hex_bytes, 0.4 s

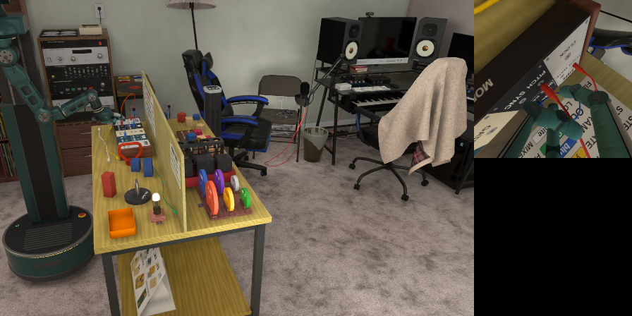R -670 876 2204, 59 55 59, 33 -83 45, 30, tips 0 29 106, 18 10 152, -17 10 152. Base. Camera 1792, 1 45 89, 100 -3 0

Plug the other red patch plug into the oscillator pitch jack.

800800800800800800FD180080080072877F7998DE77A79F800800800
